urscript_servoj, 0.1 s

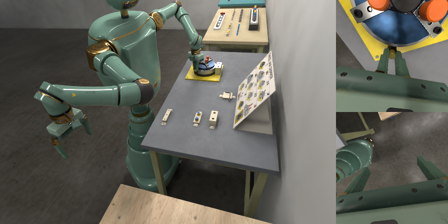R joints 83 17 78 118 39 139 -7, 162 -579 274, 0 0 -100, 0 -100 0, 110. L joints 32 95 -66 129 87 -68 125, 250 414 76, 0 -1 -100, 91 -42 0, 15. Torso joints 419. Base. Camera 732 -873 805, -40 67 -63, 89 44 -10
servoj([1.4483, 0.3004, 1.3528, 2.0563, 0.6730, 2.4311, -0.1223]) # right
rq_move(0) # right
servoj([0.5531, 1.6566, -1.1542, 2.2523, 1.5105, -1.1919, 2.1842]) # left
rq_move(219) # left
set_torso([0.419])
set_base([0.000, 0.000, 0.0000])

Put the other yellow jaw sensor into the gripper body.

servoj([0.5535, 1.6567, -1.1535, 2.2541, 1.5129, -1.1929, 2.1851]) # left
rq_move(255) # left
set_base([0.000, 0.000, -0.0005])
